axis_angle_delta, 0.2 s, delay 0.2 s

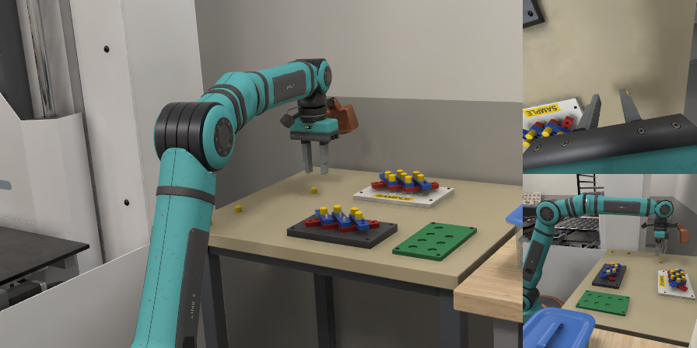R 802 314 74, 0 0 -100, -21 98 0, 34. Camera -495 -1001 549, 63 74 -25, 74 -66 -8

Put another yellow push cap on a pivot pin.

position: 2.2 3.7 -3.5; rotation: 0.90 -0.41 0.14 0.4
